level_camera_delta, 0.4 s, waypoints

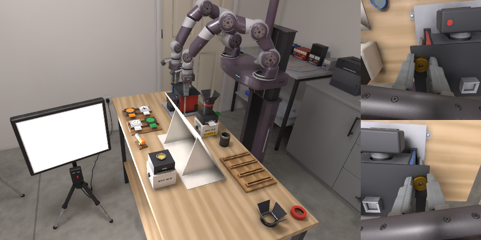R -8 640 1522, 0 100 2, -58 -2 82, 24. L 59 644 1356, 0 100 -1, -13 1 99, 25. Base. Camera 810, 2 53 85, 100 -4 0

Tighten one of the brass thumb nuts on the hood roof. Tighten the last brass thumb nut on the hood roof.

R500500500500500500514 L500500500500501500513 B500500500
